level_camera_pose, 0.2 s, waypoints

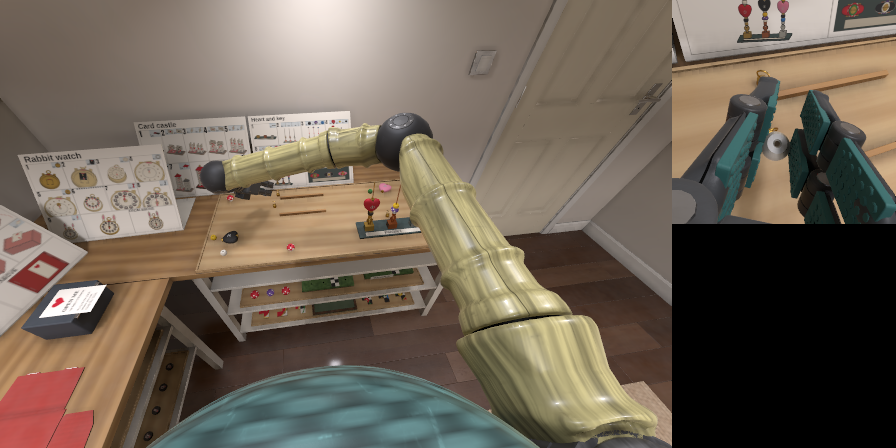R -255 528 712, 27 67 70, 93 2 -37, 19. Base. Head -7 45. Camera 653, 0 71 71, 100 0 0
R436632428527567570593502463019 B500500500 E500500

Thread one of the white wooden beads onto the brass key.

R447624423527567570593501463014
